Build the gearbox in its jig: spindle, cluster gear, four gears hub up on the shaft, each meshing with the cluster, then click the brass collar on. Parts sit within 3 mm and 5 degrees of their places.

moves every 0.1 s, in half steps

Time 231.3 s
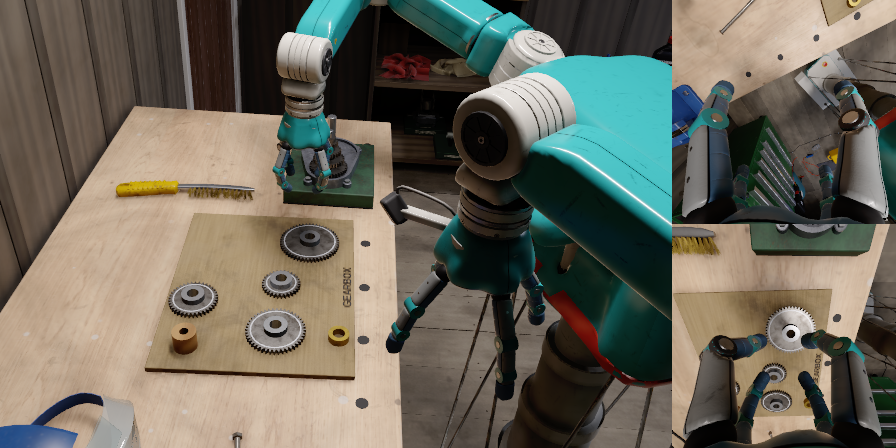C536 R497654484500600500568500427053t500467623i533500623m500533623r467500623e527584551 L541612362500600500472500596126t500573623i573500623m500427623r427500623e591577312

R477540400e440514409
R478540402
R478540406
R482544414
R487546440
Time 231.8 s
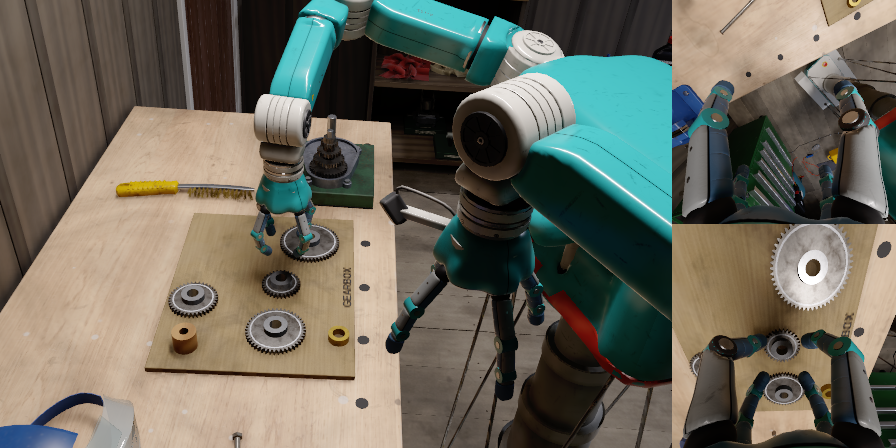C536 R491666458501600500568500427053t500467623i533500623m500533623r467500623e513590526 L541612362500600500472500596126t500573623i573500623m500427623r427500623e591577312

R493542466
R499528487
R501512497
R503504501
R503502501
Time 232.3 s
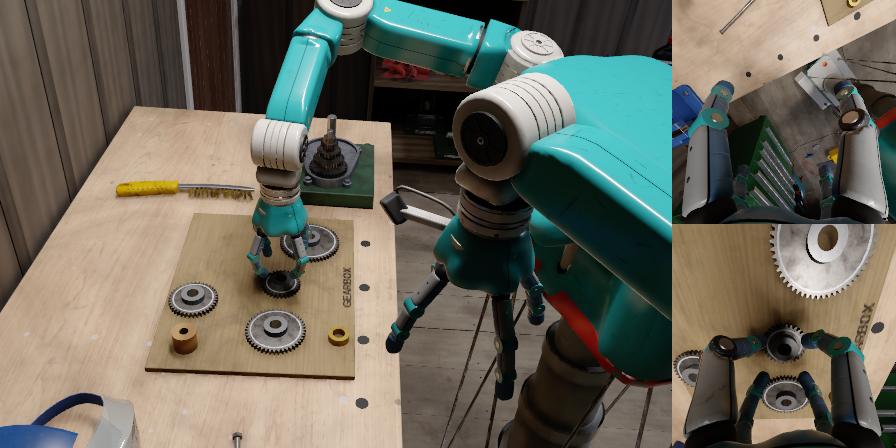C536 R490672455500600500568500427053t500467623i533500623m500533623r467500623e511595520 L541612362500600500472500596126t500573623i573500623m500427623r427500623e591577312

hold
hold
hold
R502510499t500504501i495500500m500495500r505500500
R503524496
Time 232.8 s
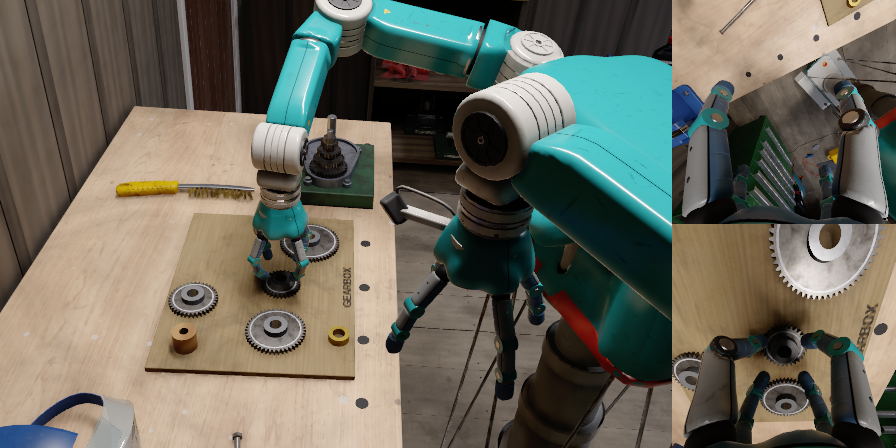C536 R490675455500600500568500427049t500468623i532500623m500531623r469500623e511596520 L541612362500600500472500596126t500573623i573500623m500427623r427500623e591577312

R503528496t500504500i495500500
R502524499t500503499i495500499m500495499r505500499
R501516502501500502500t500508497i488500496m500488496r512500496
R500506500t500501500i499500500m500499500r501500500
R502500499i502500501m500502501r498500501
